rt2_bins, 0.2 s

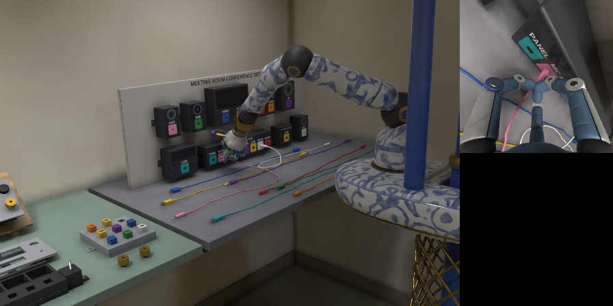R 704 120 46, 60 -9 -79, 26 -91 31, 0, tips 0 -10 134, 4 2 130, -7 6 135. Base. Camera -557 1262 526, 71 -65 -26, -69 -73 -5

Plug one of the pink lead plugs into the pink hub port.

0 127 128 128 128 128 128 240 128 114 134 143 136 136 112 138 137 128 128 128
